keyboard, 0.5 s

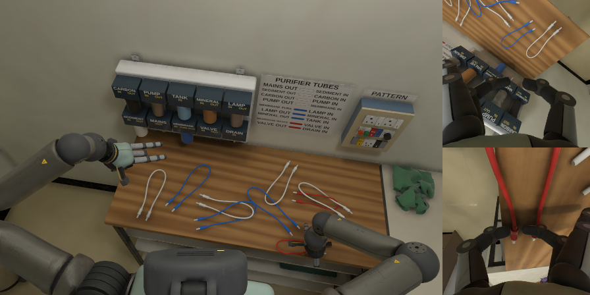R 390 1323 405, 24 97 10, 2 -10 99, 18, tips 0 -19 129, 23 103 129, 0 16 130, -23 103 129. L -262 936 571, 28 90 34, -90 37 -23, 18, tips 0 19 129, 23 -100 132, 0 -17 131, -23 -100 132. Base. Camera 1329, 1 83 56, 100 -2 0

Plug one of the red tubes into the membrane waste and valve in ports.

R> f4 x7 thumb 0 5 1 middle 0 -5 0 L> x1
